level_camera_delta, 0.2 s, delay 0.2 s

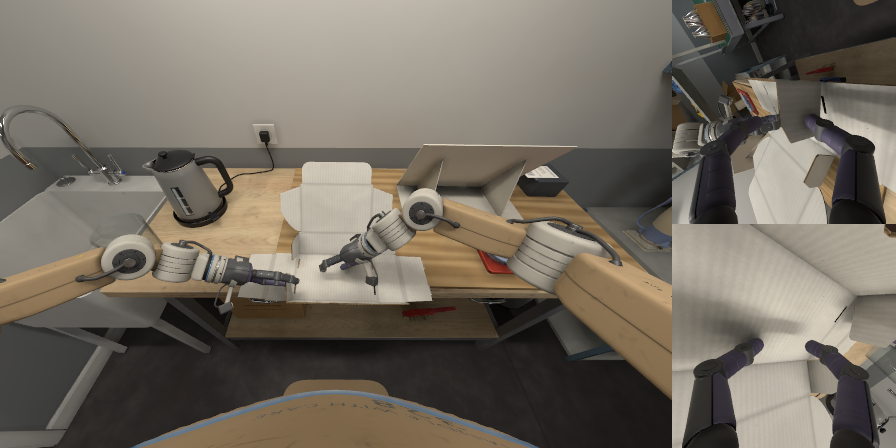R -2 548 327, -51 85 13, -82 -44 -37, 49, tips 0 -32 146, 0 33 146. L -118 507 262, 85 52 8, -52 80 31, 50, tips 0 33 146, 0 -33 147. Base. Head 0 48. Camera 595, 0 75 67, 100 0 0

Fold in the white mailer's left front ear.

R500506498499500501510t500490502i500500500 L554502485500500500499t500499500i500500499 B500500500 E501499
